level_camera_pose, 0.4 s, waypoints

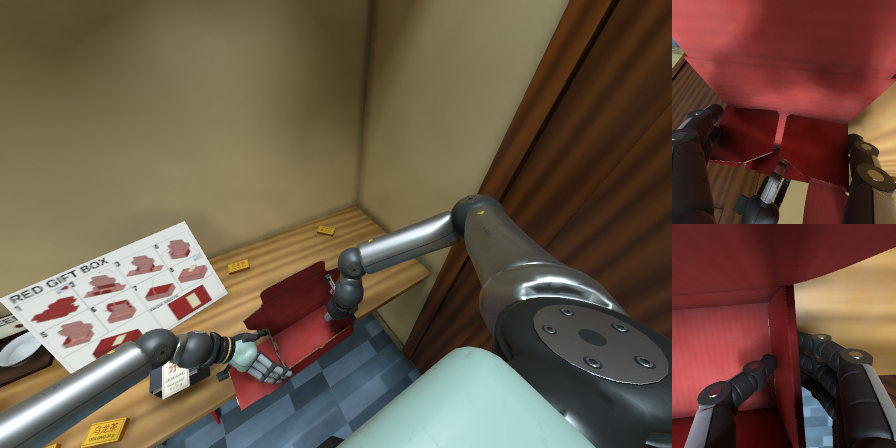R 8 728 386, -10 96 27, 83 -7 56, 16, tips 0 -16 145, 23 18 147, 0 18 147, -23 18 147. L -176 732 267, 63 74 25, -48 13 87, 126, tips 0 73 145, 23 -68 147, 0 -73 146, -23 -85 140. Base. Camera 1548, 0 66 75, 100 0 0
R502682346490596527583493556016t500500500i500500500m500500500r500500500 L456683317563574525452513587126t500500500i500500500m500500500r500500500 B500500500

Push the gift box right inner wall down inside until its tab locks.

R502682347491596527583492556014t500501500i500499499m500497499r500497499 L456684317563573525452513587126t500502498i500494497m500497499r500499498
